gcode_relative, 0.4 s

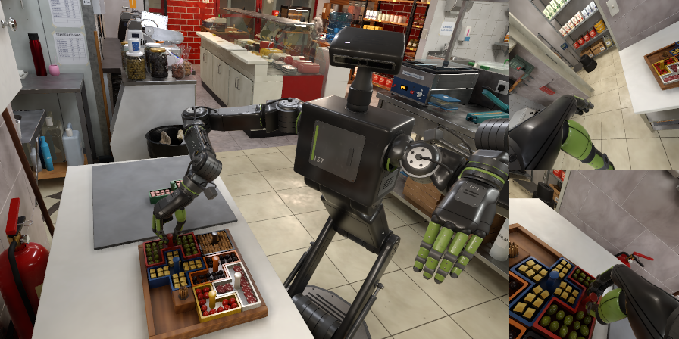R 523 -215 73, 7 4 -100, 93 -37 5, 6, tips 15 35 124, 23 57 125, 6 55 125, -11 43 56, -22 41 51. L 344 362 305, 0 0 -100, -100 0 0, 96, tips 15 12 123, 21 -106 124, 4 -106 125, -13 -107 122, -28 -104 102. Base. Camera 909 440 684, -65 -60 -46, -70 71 7

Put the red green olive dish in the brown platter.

T1 G91 G1 X-1.1 Y0.3 Z-6.8 A-0.2 B-0.4 C-0.5 S0.0
